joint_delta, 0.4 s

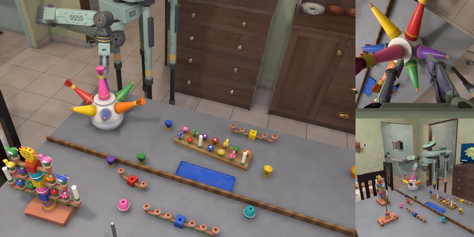R joints 31 113 -59 129 -68 94 144, 504 235 243, 24 12 -96, -61 -76 -24, 53. Torso joints 616. Base. Camera 1292 1284 1085, -60 -45 -66, -63 78 3

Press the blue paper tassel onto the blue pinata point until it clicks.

R210602372444468540572500 T499 B500500500
